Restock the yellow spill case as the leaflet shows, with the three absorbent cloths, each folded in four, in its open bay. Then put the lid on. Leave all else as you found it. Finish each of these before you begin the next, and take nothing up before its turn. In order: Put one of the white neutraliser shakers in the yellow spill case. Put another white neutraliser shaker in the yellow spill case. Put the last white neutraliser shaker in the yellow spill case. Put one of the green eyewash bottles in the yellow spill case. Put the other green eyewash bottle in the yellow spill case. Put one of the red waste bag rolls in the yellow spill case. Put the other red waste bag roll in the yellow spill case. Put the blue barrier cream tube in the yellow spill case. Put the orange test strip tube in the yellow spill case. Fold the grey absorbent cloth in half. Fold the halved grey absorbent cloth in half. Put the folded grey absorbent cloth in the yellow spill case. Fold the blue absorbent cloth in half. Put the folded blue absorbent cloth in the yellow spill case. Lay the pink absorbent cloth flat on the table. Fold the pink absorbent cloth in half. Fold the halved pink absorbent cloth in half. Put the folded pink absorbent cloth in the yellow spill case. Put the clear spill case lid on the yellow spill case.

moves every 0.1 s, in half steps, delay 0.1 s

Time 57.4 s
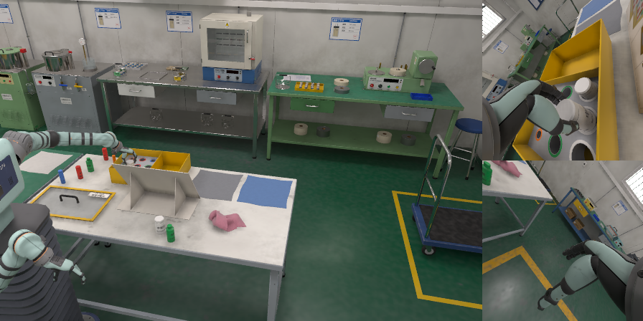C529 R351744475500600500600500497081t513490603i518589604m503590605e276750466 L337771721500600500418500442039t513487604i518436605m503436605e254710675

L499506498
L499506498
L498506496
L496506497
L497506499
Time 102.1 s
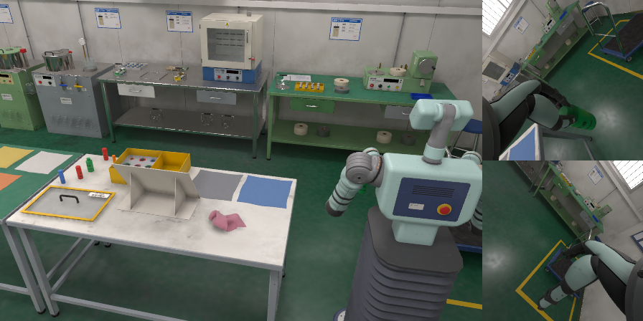C529 R759744631500600500517500598081t513490603i518589604m503590605e757750559 L659748646501600501483501401014t513476604i518450605m503448605e609750591

B536500501
B542500502
B547500502
B552500502
B556501502
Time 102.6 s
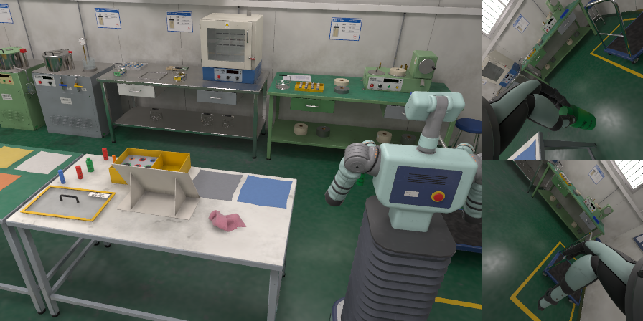C529 R762744656500600500517500599081t513490603i518589604m503590605e762750583 L663749670501600500484500401014t513476604i518450605m503448605e613750614

B561501502
B564500502
B566500502
B568500503
B569500503
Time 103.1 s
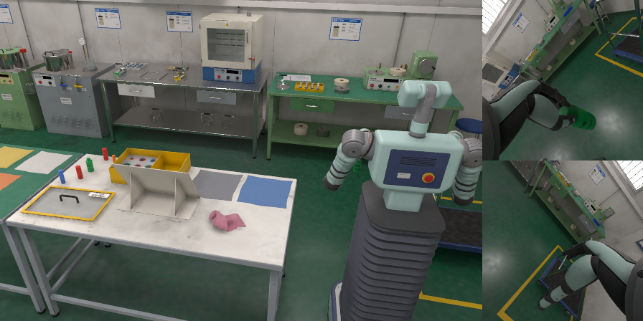C529 R767745691500600500516500599081t513490603i518589604m503590605e767750619 L668749705501600500484500401014t513476604i518450605m503448605e618750649

B568500503
B567500502
B565500502
B562500502
B559500502
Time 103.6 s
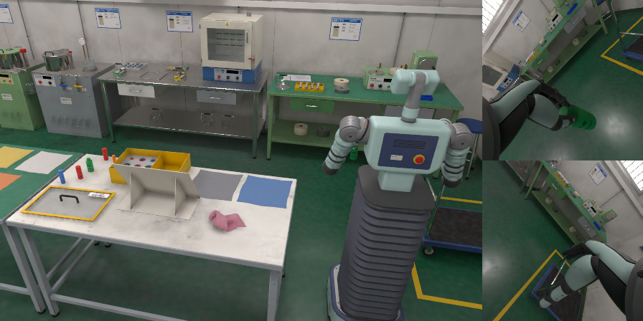C529 R772745729500600499515501599081t513490603i518589604m503590605e773750656 L673749742501600500485500401014t513476604i518450605m503448605e624750685

B554500502
B549501502
B544501502
B538500502
B531500501
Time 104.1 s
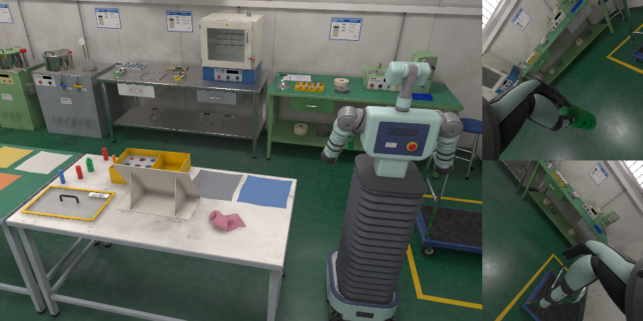C529 R775745757500600499514501599081t513490603i518589604m503590605e776750683 L676749769501600500486500401014t513476604i518450605m503448605e627750710

B524500501
B517500501
B510500500
hold
Lt500482494
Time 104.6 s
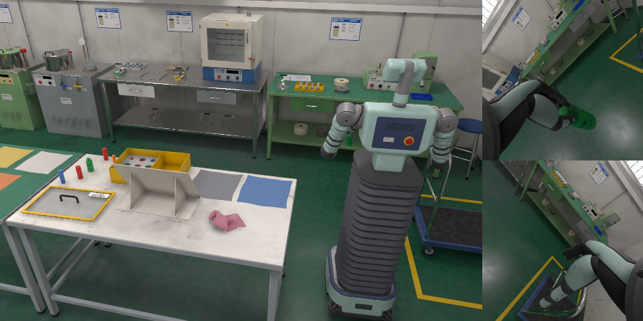C529 R777745768500600499514501599081t513490603i518589604m503590605e777750691 L677749779501600500486500401014t513476604i518450605m503448605e628750718

hold
hold
hold
hold
B502500502
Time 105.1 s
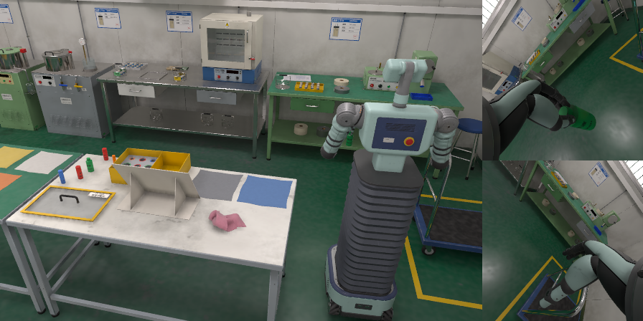C529 R777745767500600500514500599081t513490603i518589604m503590605e778750691 L677749779500600500486500401014t512476604i518450605m503448605e628750719

B507499507
B512499513
B518499519
B523498524
B529498530
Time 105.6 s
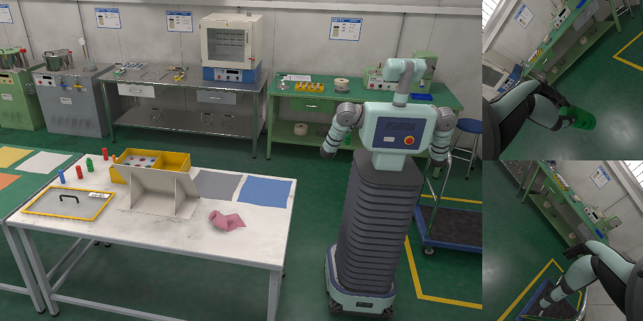C529 R774744776500600500509500600081t513490603i518589604m503590605e778750704 L673748783501600500491500400014t512476604i518450605m503448605e627750722

B534498536
B538498540
B543498545
B548498550
B551498554
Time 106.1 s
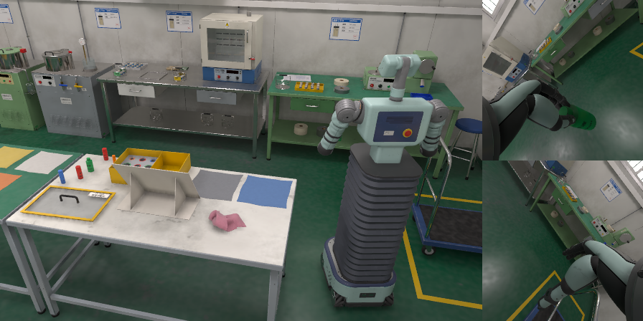C529 R761744808500600500494500600081t513490603i518589604m503590605e776750739 L661749800500600500506500400014t512476604i518450605m503448605e624750733

B555498558
B558498562
B562498565
B565498567
B566498570
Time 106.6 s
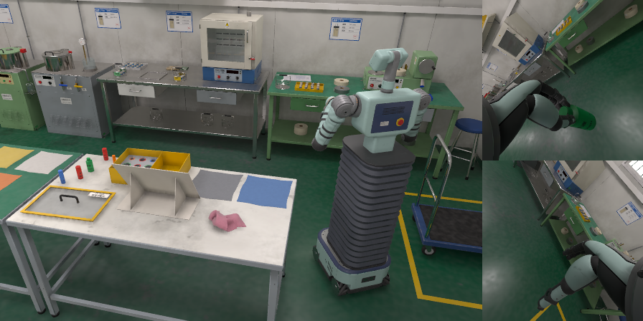C529 R731745852500600500471500596081t513490603i518589604m503590605e762750790 L636749821500600500530500405014t512476604i518450605m503448605e616750747

B568498572
B570498574
B571499575
Lt502482494 B572499575
B572498575
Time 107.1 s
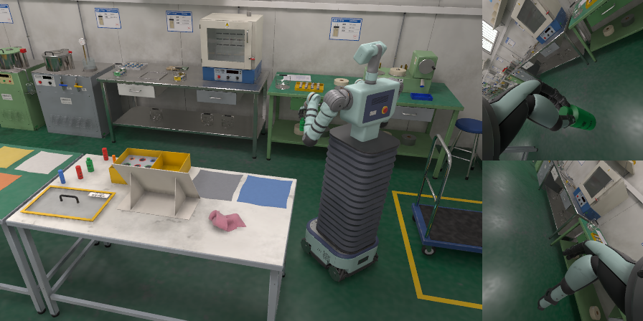C529 R683745894500600499445500583081t513490603i518589604m503590605e730750843 L601749837500600500556500417014t512476604i518450605m503448605e603750760

B571498575
B571499575
B570499573
B568498572
B566498570
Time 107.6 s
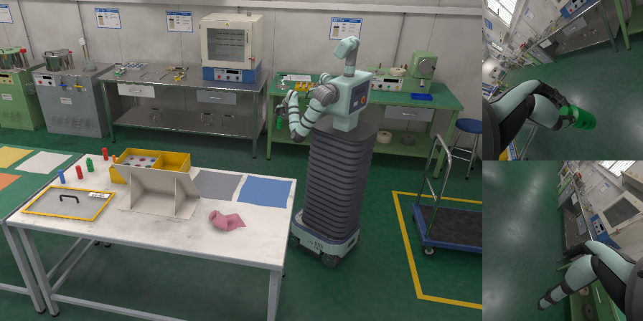C529 R625745921500600499423501564081t513490603i518589604m503590605e685750885 L562749843500600500577500436014t513476604i518450605m503448605e586750769

B564498567
B561498564
B558498561
B555498557
B551498554
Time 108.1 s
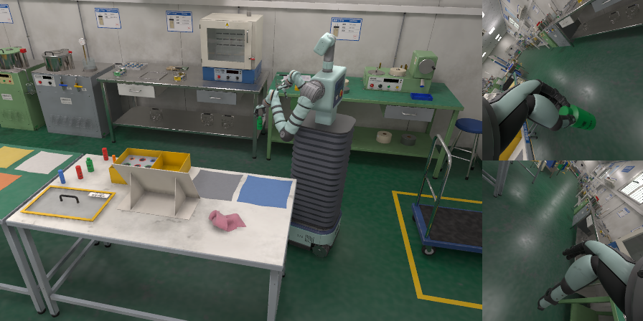C529 R569745930500600500410501543081t513490603i518589604m503590605e638750909 L528749838500600500591500457014t513476604i518450605m503448605e570750773

B546498549
B542498544
B537498539
B533498535
B528499529
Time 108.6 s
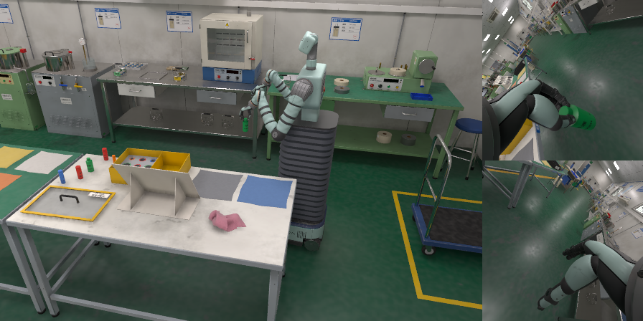C529 R530745927501600500404501526081t513490603i518589604m503590605e603750919 L506749830500600501597500474014t513476604i518450605m503448605e559750774

B522499524
B517499518
B512499512
B506499506
B503499502
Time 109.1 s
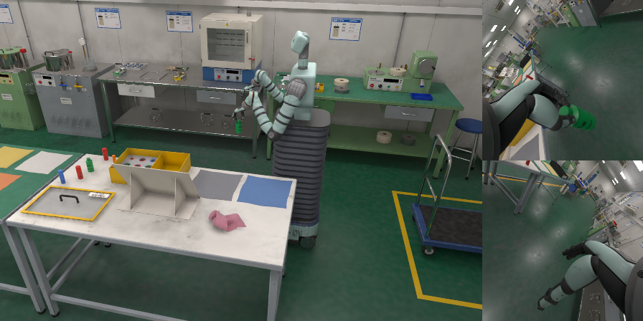C529 R514745924501600500402501519081t513490603i518589604m503590605e590750921 L497749825500600501598500481014t513476604i518450605m503448605e555750773

B507498503
B515497506
B523495510
B531493513
B539491515
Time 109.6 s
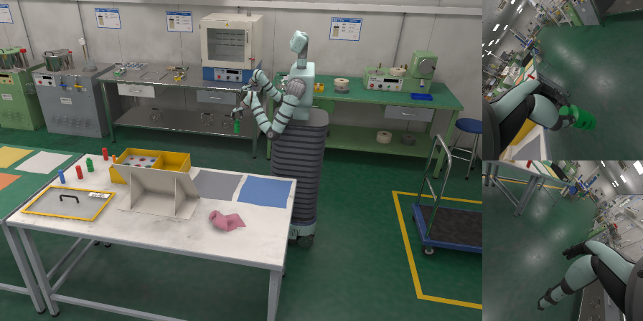C529 R506744925500600500401500517081t513490603i518589604m503590605e578750925 L491748826500600501599501484014t513476604i518450605m503448605e547750776

B545490518
B550489521
B555487523
B560486524
B563486526
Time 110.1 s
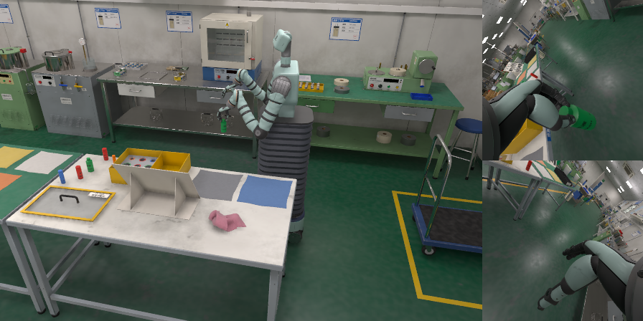C529 R472744928500600500400500509081t513490603i518589604m503590605e543750934 L466749828500600501600500491014t513476604i518450605m503448605e525750783

B566486527
B567486527
B567486527
B566486527
B565486527
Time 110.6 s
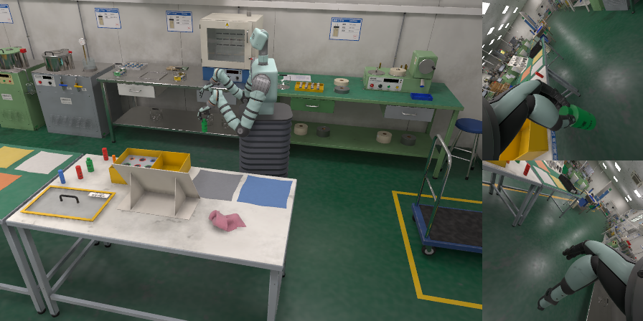C529 R428745929501600500400501499081t513490603i518589604m503590605e498750941 L431749828500600500600500502014t513476604i518450605m503448605e496750790

B562487525
B558487524
B554488522
B549489520
B543491517
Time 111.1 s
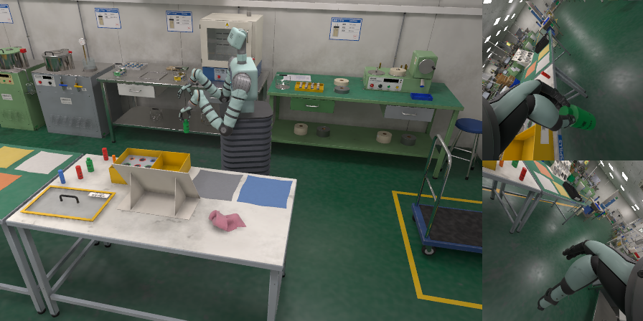C529 R389745925501600500401501489081t513490603i518589604m503590605e460750944 L402749825500600500599500511014t513476604i518450605m503448605e471750793

B536492514
B528494512
B520495509
B513497505
B506498502
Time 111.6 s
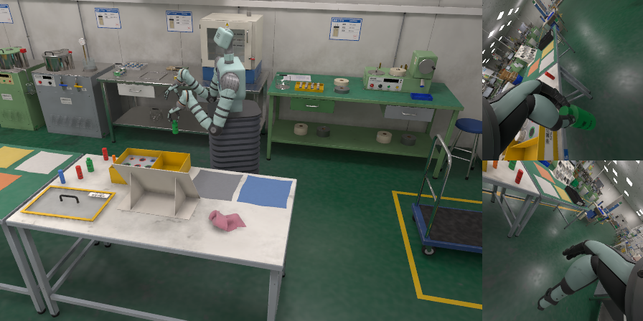C529 R369745921501600500401501485081t513490603i518589604m503590605e442750944 L387749822500600501599500516014t513476604i518450605m503448605e460750793

B503498505
B506495512
B513490520
B519486528
B524483536
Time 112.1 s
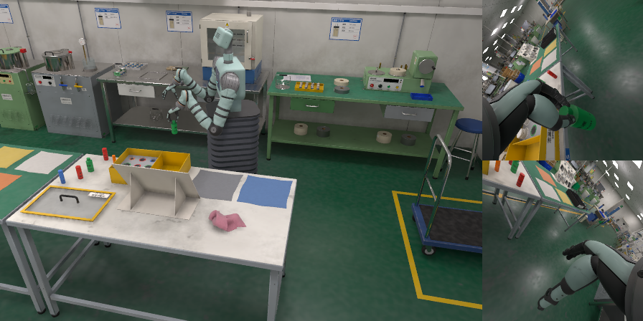C529 R364744917500600500402500480081t513490603i518589604m503590605e431750945 L386748820499600501598501521014t513476604i518450605m503448605e458750795

B529479544
B534476551
B538474557
B542472562
B546469567
